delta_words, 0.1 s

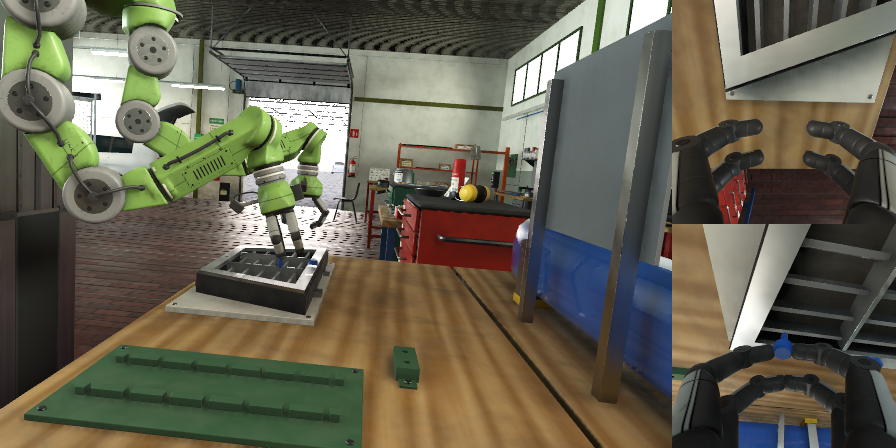R -72 187 954, 33 94 -1, -9 4 100, 14, tips 18 -16 130, 18 14 130, -18 6 129, -18 -6 129. L -81 188 1389, -2 100 0, -100 -2 6, 42, tips 18 29 130, 18 -29 131, -18 -29 131, -18 29 131. Base. Camera 288, 1 12 99, 100 -8 0

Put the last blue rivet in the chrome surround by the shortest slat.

R left 36 down 1 away 43 ccw 3 close 14t500509496i500487493m500489493r500511493 L tipaway 0 close 1t500500500i500500500m500500500r500499500 B500500500
